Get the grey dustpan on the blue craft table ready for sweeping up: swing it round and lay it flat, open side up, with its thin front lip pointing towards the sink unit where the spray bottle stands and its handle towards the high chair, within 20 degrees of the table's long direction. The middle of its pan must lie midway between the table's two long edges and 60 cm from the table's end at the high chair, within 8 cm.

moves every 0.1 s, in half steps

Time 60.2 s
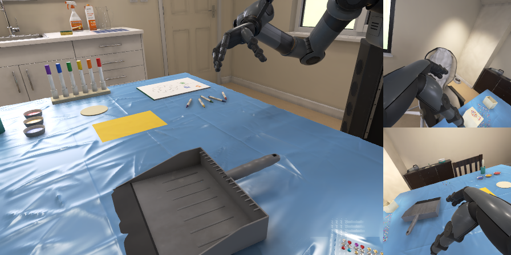C526 R533536427508562422401498488096t517487622i529606624m506607625r482607621e618548513 L665503326417549472478517596096t517513622i529394624m506393625r482393621e780515383

hold
R494502488502498500500t500506502i499494501m500494500r501494500
R484506472502496498500t500511502i499489501m500488500r501488500
R473510455505494497500t500512501i499489501m500488500r501489500
R469512446507492497500t500512500i499489500m500488500r501489500
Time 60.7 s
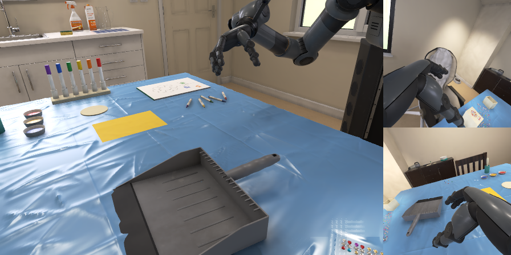C526 R529537420512564424401500484079t517499624i528594625m506595625r483595621e611548511 L665503326417549472478517596096t517513622i529394624m506393625r482393621e780515383

R467516437507490497500t500503500i500498500m500499500r500494500
R465518428509488498500t500515500i499490500m500495500r500495500e419500461
R463522420509486498500t500503500i500497500e417498452
R462526413511486498500t500511500i500494500e415494448
R464530416513486499500t500496500i500502500e420490445
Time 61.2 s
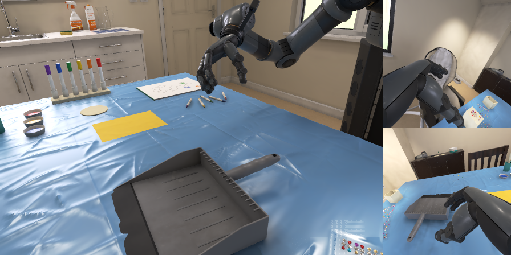C526 R520544399523570432404505472059t517511624i527585625m506588625r484589621e588547501 L665503326417549472478517596096t517513622i529394624m506393625r482393621e780515383

R468530417515486499500e426486440
R471530422515486499500e436484438
R473530428512486501500
R476532435512488501500
R478530442514488501500
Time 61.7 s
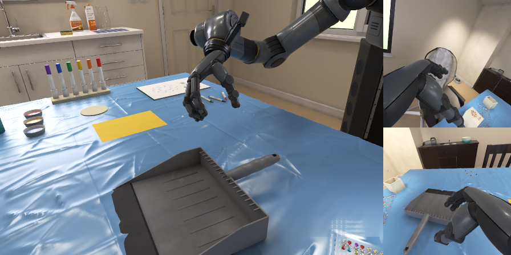C526 R512553380532577445409510460066t517506624i527588625m506588625r484589621e571542484 L665503326417549472478517596096t517513622i529394624m506393625r482393621e780514383

R481528448512490503500
R482526453510490502500e475490449
R486524462510492502500e482492455
R489522469510492502500e484492462
R490514479506496501500
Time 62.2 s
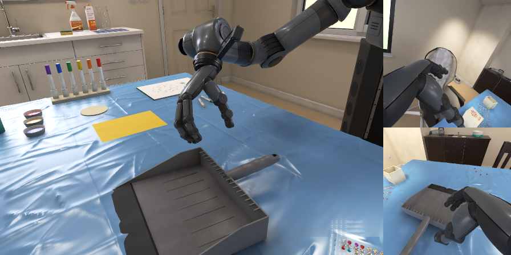C526 R508560369536583456413513453066t517506624i527588625m506588625r484589621e564539471 L665503326417549472478517596096t517513622i529394624m506393625r482393621e780514383

R495506493
R500502500500500500500
hold
Rt500498500i500501500
R503510495t500502500i500496500m500495500r500495500
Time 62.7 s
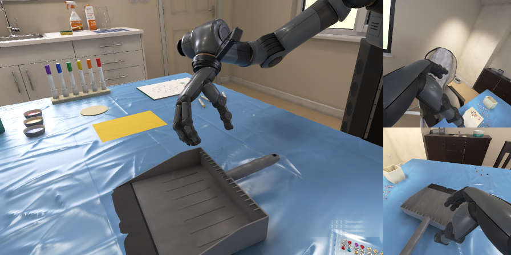C526 R508560368536583457413513453066t517505624i527588625m506588625r484588621e564539470 L665503326417549472478517596096t517513622i529394624m506393625r482393621e780515383

R505526487i500496500
R506538481m500495500r500495500
R507544479t500502500i500496500m500495500r500495500
R506542483t500502500i500496500m500495500r500495500
R507540485t500502500i500496500m500495500r500495500
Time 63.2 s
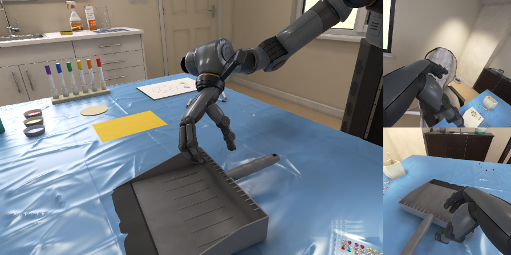C526 R510571364536583457413513453055t517509624i527581625m506579625r484580621e565541467 L665503326417549472478517596096t517513622i529394624m506393625r482393621e780515383

R505534489t500503500i500495500m500495500r500495500
R504528491i500495500m500495500r500495500e509512488
R504522493t500503500i499494500m500495500r500495500e509510490
R503518495t500504500i499494500m500495500r500495500e506506493
R501512496i499494500m500495500r500495500e503504497
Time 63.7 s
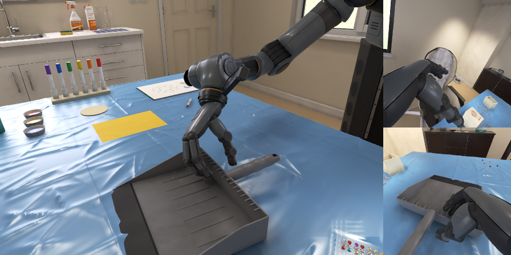C526 R511578361536583457413513453042t517513624i526573625m506571625r485572621e567544465 L665503326417549472478517596096t517513622i529394624m506393625r482393621e780514383

Rt500505500i499494500m500495500r500495500
Rt500505500i499494500m500495500r500495500
Rt500506500i499493500m500495500r500495500
Rt500506500i499493500m500495500r500495500
R502500502502498500500t500507500i499493500m500495500r500494500
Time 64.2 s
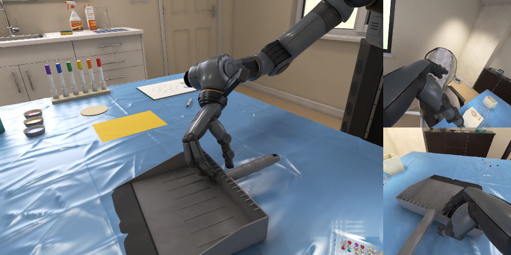C526 R511578361536583457413513453025t517521624i525562625m506564625r486564621e568544465 L665503326417549472478517596096t517513622i529394624m506393625r482393621e780515383

Rt500507500i499493500m500495500r500494500
R500500500500500500500t500507500i499493500m500495500r501494500
Rt500507499i499493499m500494499r501494500
Rt500507499i499494499m500494500r501494500
Rt500506500i500498499m500495500r501494500
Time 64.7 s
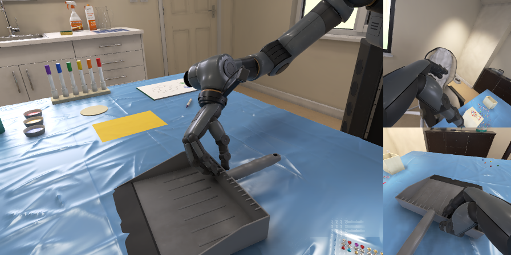C526 R511578361536583457413513452006t517532623i524553625m506555625r487554621e567544465 L665503326417549472478517596096t517513622i529394624m506393625r482393621e780515383

Rt499505500m500495500
Rt499505500m500497500
Rt500506500
Rt501509497i500496498m500498498r500496499
Rt503521491i499489495m500494496
Rt504531484i499483492m500490494r501494497
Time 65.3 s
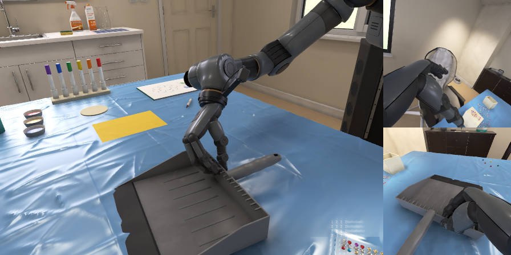C526 R511578361536583457413513452000t517537623i524552624m506552624r487551622e567544465 L665503326417549472478517596096t517513622i529394624m506393625r482393621e780515383

Rt505532484i499483492m500490495r501493497
Rm500490495
hold
hold
R498498500500506500500
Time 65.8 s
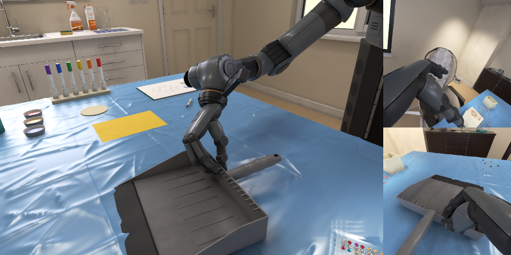C526 R511578361536583457413513452000t517537623i524551623m506551624r487550621e567544465 L665503326417549472478517596096t517513622i529394624m506393625r482393621e780514383

R498496500500512500500
R496496499500520500500
R494496499500524500500
R495494497500528498500
R495496497500532498500e507506497
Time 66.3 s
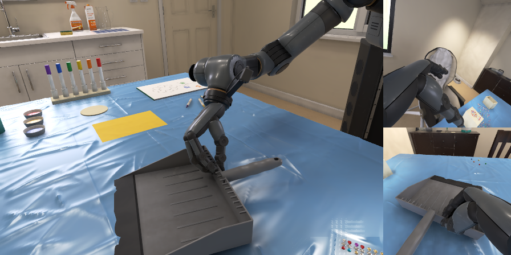C526 R510577361527583451406513469000t516537623i524551623m506551624r487550621e568544466 L665503326417549472478517596096t517513622i529394624m506393625r482393621e780514383

R495496497500534500500
R497494497500536500500
R496494499500536500500
R496494499500536500500e493494494
R496494499500536498500e485486494
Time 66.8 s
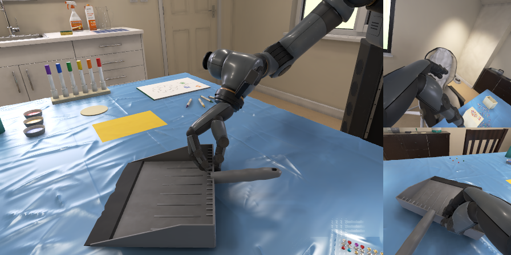C526 R508576360510583445401513501000t517537623i524551624m506551624r487550621e569545465 L665503326417549472478517596096t517513622i529394624m506393625r482393621e780514383

R496494499500538498500e481482492
R496496499500538500500e484482488
R498496500500536500500e488486483
R500496500500536500500e482480481
R500496502500536500500e473466482
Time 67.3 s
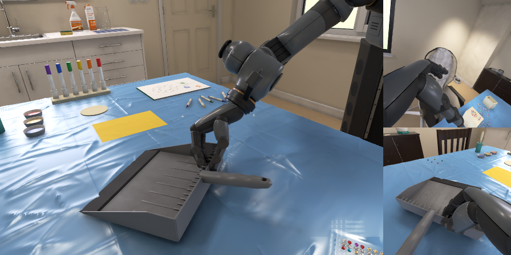C526 R506576360491583445407513535000t517537623i524551624m506551624r487550621e564541462 L665503326417549472478517596096t517513622i529394624m506393625r482393621e780515383

R500496502500534500500e472462479
R500498502500534498500e477466476
R502498500500532498500e482472473
R502498500500528500500e486476472
R502498500500526500500e491482475
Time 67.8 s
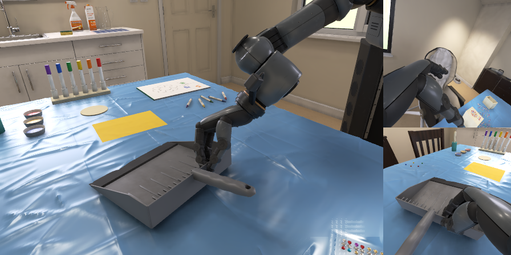C526 R506575360475583450422513561000t517537623i524551624m506551624r487550621e558532455 L665503326417549472478517596096t517513622i529394624m506393625r482393621e780515383

R502496502500524500500t506531484r501493496e494486474
R502498500498522498500e495488476
R502500500498520498500
R502500500500518500500e499492479
R504500499500516500500
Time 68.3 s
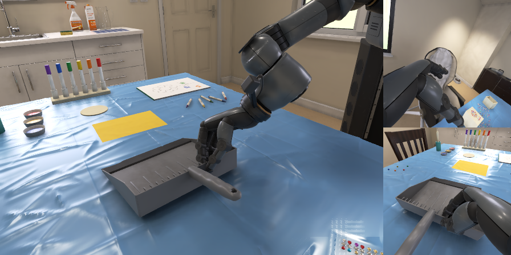C526 R506575360465583456435513575000t517537623i524551624m506551624r487550621e557529449 L665503326417549472478517596096t517513622i529394624m506393625r482393621e780515383

R502500498500512500500
R503504497500510498500e500492484
R503508497500508498500
R502512498
R502512498e498496498
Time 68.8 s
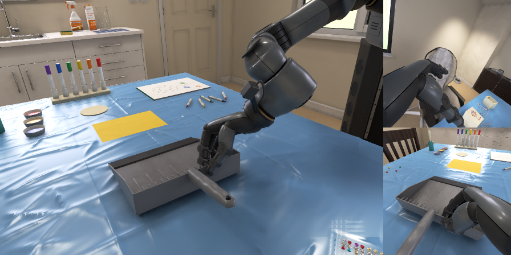C526 R506577359462583459442513580000t517537623i524551624m506551624r487550621e558528445 L665503326417549472478517596096t517513622i529394624m506393625r482393621e780515383

R500504500498500500500
hold
hold
Rt505530486i499485493m500492496r500495497
R500500500500500500500t502515495i499493497m500496498r500497499
R500498500t500499500i500500499m500500499r500500501e496492499
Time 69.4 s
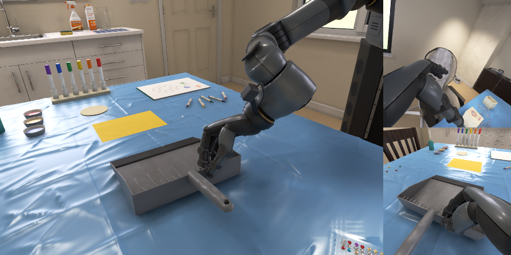C526 R506578359462583459442513580000t517537623i524551624m506551624r487550621e557528445 L665503326417549472478517596096t517513622i529394624m506393625r482393621e780515383

Ri500501500m500501500r500501500e496490501
Rt500499500i500502500m500502500r500502500
Rt500499499i500502500m500503500r500503500
Rt500498499i500503500m500503500r500504500
Rt500492500i501510501m500511501r499514500
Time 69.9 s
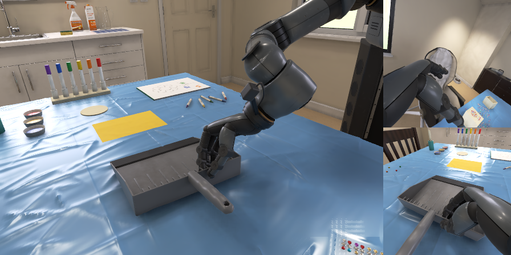C526 R506577359462583459442513580004t517533623i524554624m506554624r487553621e557526445 L665503326417549472478517596096t517513622i529394624m506393625r482393621e780514383

Rt500487501i501516501m500513500r498518500
Rt500484501i502519501m500517500r498519500
Rt500483500i502519500m500517500r498517500
Rt500483500i502518500m500520501r499513500
Rt500482500i502518500m500519501r499515500
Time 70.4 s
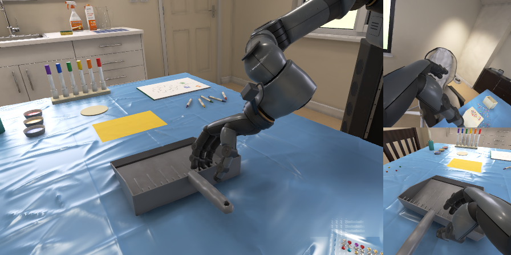C526 R506577359462583459442513580053t516511624i527581625m506580625r484580621e557526445 L665503326417549472478517596096t517513622i529394624m506393625r482393621e780514383

Rt500487500i501514500m500515500r499515500
hold
hold
hold
Rm500501500
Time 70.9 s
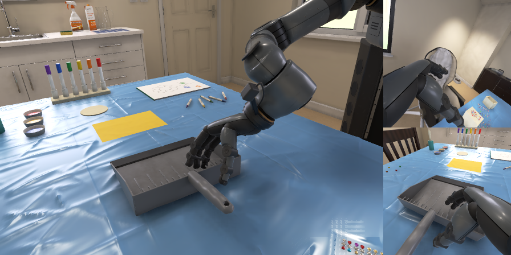C526 R506578359462583459442513580080t516498624i528595625m506594625r483595621e557526445 L665503326417549472478517596096t517513622i529394624m506393625r482393621e780514383

R500498502e496492501
Re493486503
R500498502
R497498503e494486501
Re492482500
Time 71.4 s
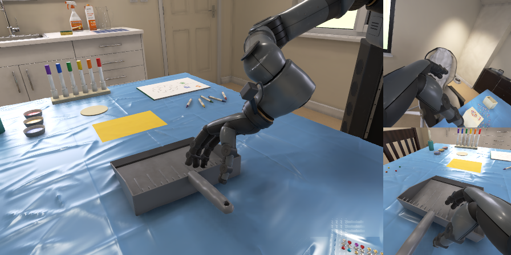C526 R506577360462583459441513580080t516498624i528595625m506595625r483595621e555524445 L665503326417549472478517596096t517513622i529394624m506393625r482393621e780514383

R500496502
R499496504
R501492504e493484503
R503482505e487468503
R505468507e484458507
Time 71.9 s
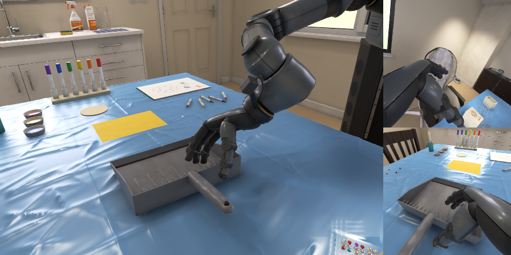C526 R506574361462583459441513580080t516498624i528595625m506595625r483595621e553519446 L665503326417549472478517596096t517513622i529394624m506393625r482393621e780515383

R508458510e485458511
R511448513e486456515
R517440516e487458520
R522436519e489458522
R526434522
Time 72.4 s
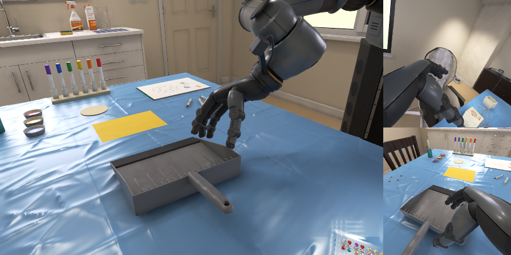C526 R511559365462583458441513580080t516498624i528595625m506595625r483595621e550507451 L665503326417549472478517596096t517513622i529394624m506393625r482393621e780515383

R527436525
R529444525
R528452523
R526460522
R524466520
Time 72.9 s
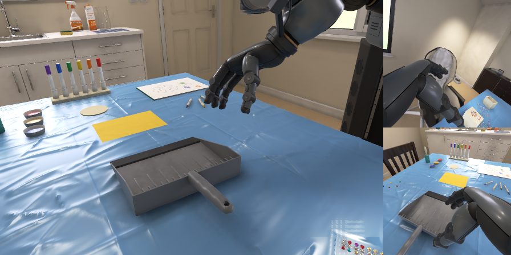C526 R518545372462583458441513580080t516498624i528595625m506595625r483595621e548497458 L665503326417549472478517596096t517513622i529394624m506393625r482393621e780515383

R523472517
R516482512
hold
hold
hold
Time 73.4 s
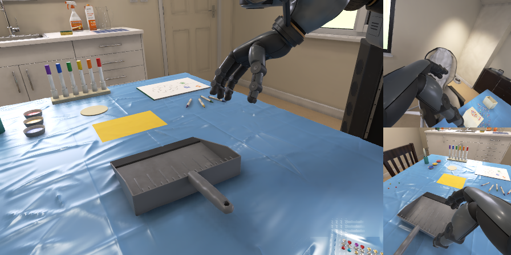C526 R521542373462583459441513580080t516498624i528595625m506595625r483595621e548494460 L665503326417549472478517596096t517513622i529394624m506393625r482393621e780515383

R500500500
hold
hold
hold
hold
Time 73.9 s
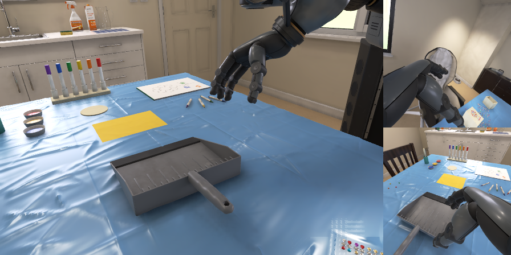C526 R521542374462583459441513580080t516498624i528595625m506595625r483595621e548494460 L665503326417549472478517596096t517513622i529394624m506393625r482393621e780515383

hold
hold
hold
hold
hold
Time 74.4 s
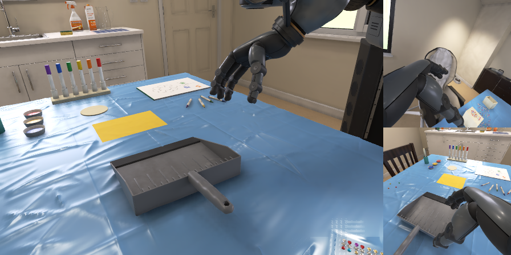C526 R521542374462583459441513580080t516498624i528595625m506595625r483595621e548494460 L665503326417549472478517596096t517513622i529394624m506393625r482393621e780515383

done
